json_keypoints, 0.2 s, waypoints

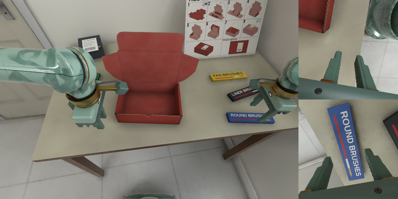R 439 -413 65, -1 0 -100, 100 -3 -1, 60. L 359 146 145, 0 -1 -100, -100 0 0, 25. Base. Head 0 55. Camera 158 0 544, 57 0 -82, 0 -100 0
{"right": {"points": [440.2, -412.6, 184.7, 399.2, -411.7, 65.0, 479.6, -414.3, 64.5]}, "left": {"points": [359.3, 147.1, 265.1, 336.4, 146.0, 145.2, 381.9, 145.8, 145.1]}, "base": [0.0, 0.0, 0.000], "head": [0.000, 0.959]}

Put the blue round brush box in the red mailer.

{"right": {"points": [440.4, -414.5, 149.2, 399.6, -413.8, 29.4, 480.0, -416.4, 29.0]}, "left": {"points": [360.2, 146.8, 265.5, 337.3, 145.7, 145.5, 382.8, 145.6, 145.5]}, "base": [0.0, -0.1, 0.000], "head": [0.003, 0.960]}
